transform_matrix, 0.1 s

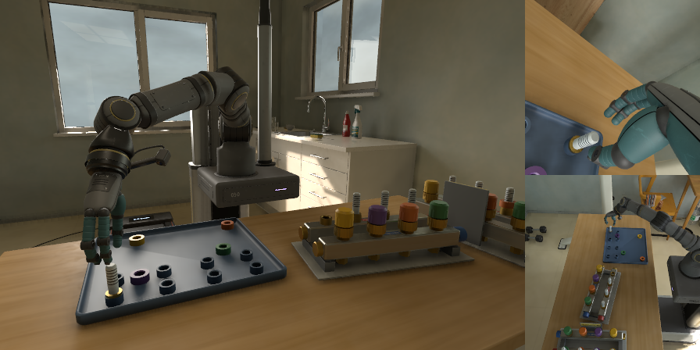R 560 -369 99, 0 1 -100, 94 -35 0, 39, tips 12 14 104, 20 65 105, 5 65 105. Base. Camera 1050 -328 307, -90 39 -21, 39 92 0
matrix: 0.354 0.935 -0.001 0.560 0.935 -0.354 0.005 -0.369 0.005 -0.002 -1.000 0.099; gripper: 0.039; thumb: 0.012 0.014 0.104; index: 0.020 0.065 0.105; middle: 0.005 0.065 0.105
base: 0.000 0.000 0.000

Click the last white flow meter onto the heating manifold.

matrix: 0.376 0.927 0.002 0.560 0.927 -0.376 -0.005 -0.372 -0.004 0.004 -1.000 0.088; index: 0.020 0.066 0.105
